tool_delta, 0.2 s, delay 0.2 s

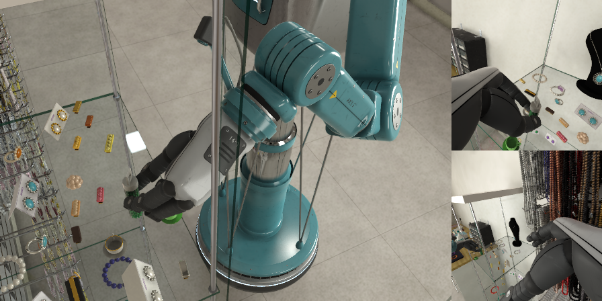R -254 177 826, 53 61 -59, -63 -18 -75, 96, tips 15 -12 123, 21 106 124, 4 106 125. L -86 406 305, -73 67 12, 15 -1 99, 4, tips 15 -33 124, 16 -58 125, 7 -44 67. Camera 465, 2 74 67, 100 -3 0

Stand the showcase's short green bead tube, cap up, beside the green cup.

R500500500 L496500503500500500496t501496499i500504499m500500500
